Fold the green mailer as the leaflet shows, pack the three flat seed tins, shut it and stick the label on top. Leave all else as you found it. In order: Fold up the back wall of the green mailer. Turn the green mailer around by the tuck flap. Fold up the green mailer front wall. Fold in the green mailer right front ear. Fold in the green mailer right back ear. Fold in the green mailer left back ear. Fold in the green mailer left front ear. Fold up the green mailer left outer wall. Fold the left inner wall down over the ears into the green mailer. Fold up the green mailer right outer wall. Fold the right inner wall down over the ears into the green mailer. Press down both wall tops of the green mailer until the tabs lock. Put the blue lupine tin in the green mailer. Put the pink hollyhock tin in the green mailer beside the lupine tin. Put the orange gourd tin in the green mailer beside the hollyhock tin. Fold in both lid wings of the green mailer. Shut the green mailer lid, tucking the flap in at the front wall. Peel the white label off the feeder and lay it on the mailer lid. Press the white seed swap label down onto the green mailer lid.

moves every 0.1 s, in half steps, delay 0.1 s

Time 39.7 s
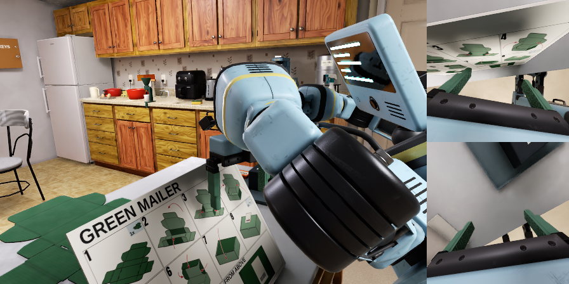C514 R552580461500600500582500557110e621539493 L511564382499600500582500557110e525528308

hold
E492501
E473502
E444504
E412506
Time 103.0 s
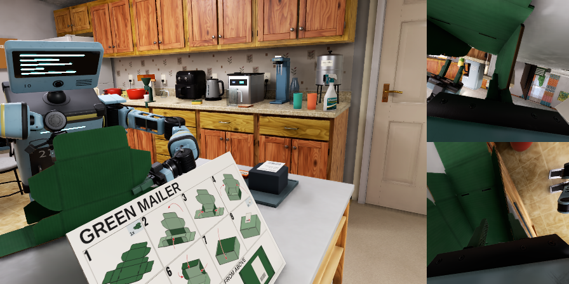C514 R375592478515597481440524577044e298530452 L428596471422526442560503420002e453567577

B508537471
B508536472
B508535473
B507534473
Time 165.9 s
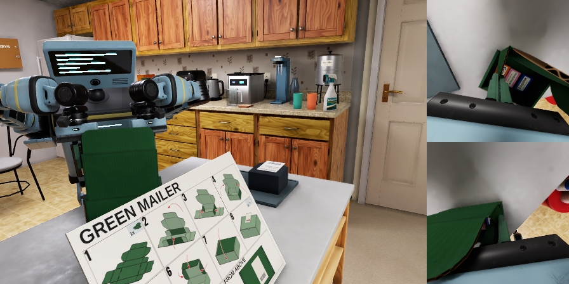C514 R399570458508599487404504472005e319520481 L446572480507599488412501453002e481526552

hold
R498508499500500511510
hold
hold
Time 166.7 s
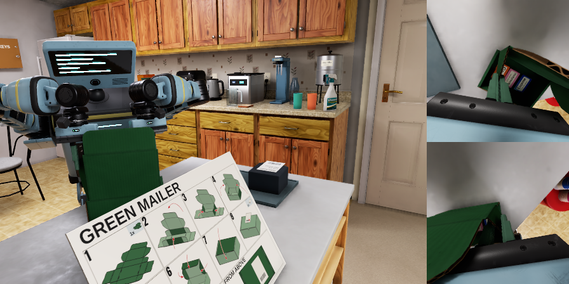C514 R398570459505599486404501474015e320519482 L447572480508599488412502452002e481526552

R496498529503504503500
R501498524505506504485
R506500516506508502500
R508502508505508504500
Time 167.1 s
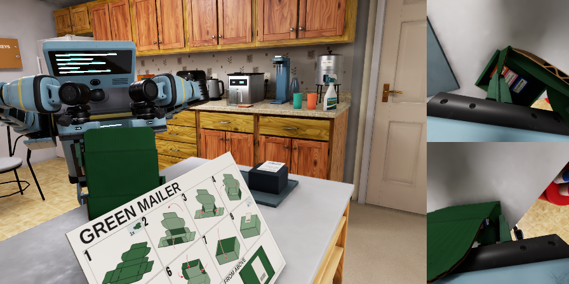C514 R398570464505599489402502478004e320518482 L446572480507599488411500454002e481526552

R504504502
hold
hold
R505504483 L502502494500498500500
R511504463499498508500 L504500491497494501500
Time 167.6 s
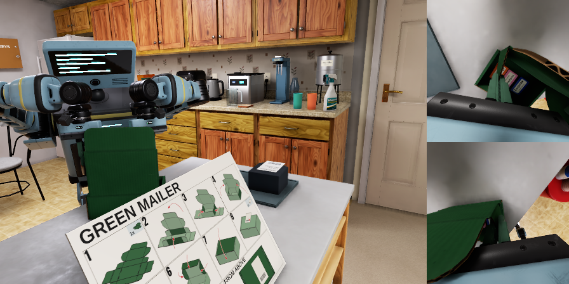C514 R399569464505599489402503480004e321519482 L446572480507599488412500453002e481526552

R514504458494498508500 L504502491494494499500
R512508462491498507500e530498506 L501504494488494497500
R512510466487498505500 L497506497485494496500
R511510470483498504500 L496508498483496495500
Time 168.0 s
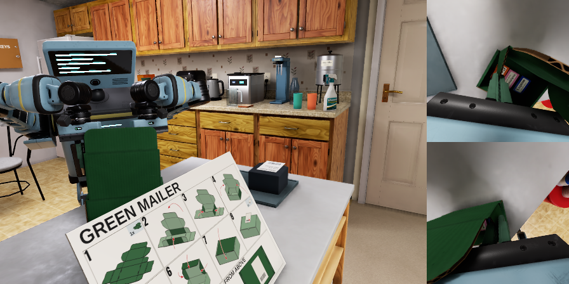C514 R402569456507598484402503479005e323519482 L447573478508598484415498448002e483526553

R510512472480498502500 L494512499480496491500
R508510475478498499500 L493512501478494491500
R502506486487500501500
L496502498494500498500
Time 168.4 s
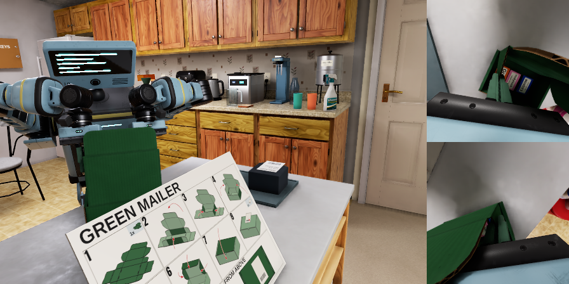C514 R404571450511595471403504476004e322519482 L447575479514595471417496444002e485526556

R500504496
hold
R498504499498502506500 L497502501496502498500
R493510510485504500500 L496512509483502493500
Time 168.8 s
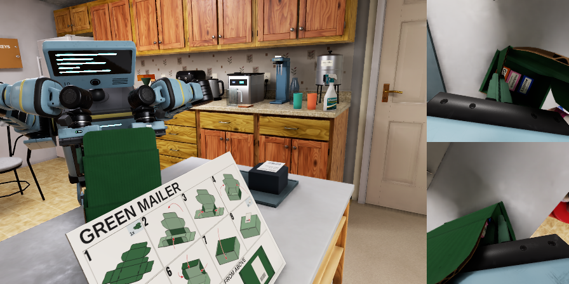C514 R404571450512595470403504476004e322519482 L447575478515594470417495444002e485526556

R489516521470504494500 L492522518469500487500
R486520527465504491500 L488528523463500484500
R487522525465504491500e479500498 L489530521464500482500e516504520
R488524523463504491500e487508494 L491534520464500482500
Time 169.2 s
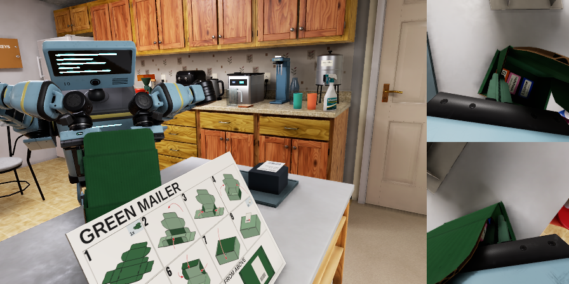C514 R402574455519585451403508475004e314517482 L445580482523584451417491446002e489528561

R489526521463504489500 L492536518464500482500
R490526519463504489500 L494536515464500482500
R490524518467504490500 L494534513466500483500
R493516510478504495500 L495522507479500489500
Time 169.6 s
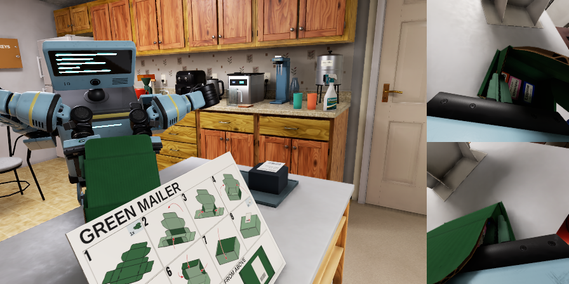C514 R399579460528566430404512473003e314518481 L444587485531564430415486449002e491533561

L497508503
R501500498499504502500
hold
R501498498501504503526
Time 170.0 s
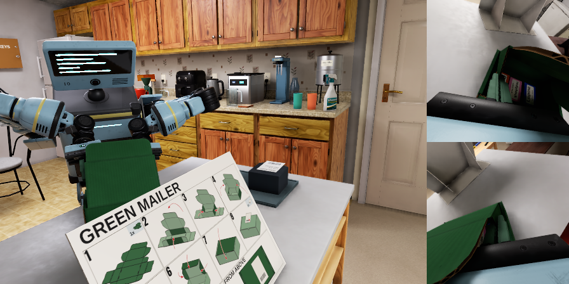C514 R399581461529561426405512472003e314519481 L443589486533559426414485450002e491534560

hold
hold
hold
R502498505498500504510 L496500498
